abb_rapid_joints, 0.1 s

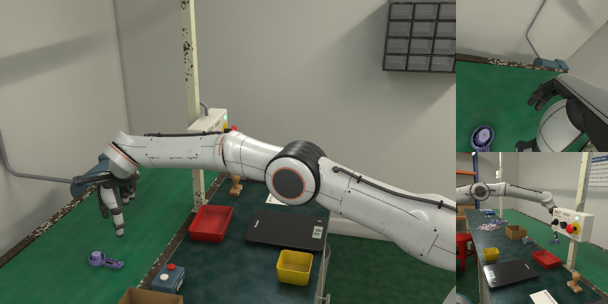R joints 56 67 32 -43 58 32, 510 -766 825, 1 -4 -100, 0 -100 4, 81, tips 21 15 177, 34 118 178, 9 118 178, -14 57 94, -31 55 85. Torso joints 421. Camera 702 308 1464, -42 -82 -39, -88 47 -3
MoveAbsJ [55.6,67.3,32.2,-42.8,57.9,31.6], vmax, fine, tool0;
g_MoveTo 81.2;
Set_thumb [21.4,15.1,176.6];
Set_index [33.7,117.7,177.6];
Set_middle [8.7,117.6,177.9];
Set_ring [-13.9,57.2,93.6];
Set_little [-30.5,55.3,84.7];
Set_torso [421.4];

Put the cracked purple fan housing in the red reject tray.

MoveAbsJ [56.0,68.9,30.2,-42.3,56.7,31.2], vmax, fine, tool0;
g_MoveTo 81.1;
Set_thumb [21.8,15.2,176.7];
Set_index [33.8,118.1,177.8];
Set_middle [8.7,117.7,177.9];
Set_ring [-13.9,57.3,93.4];
Set_little [-29.9,55.4,84.1];
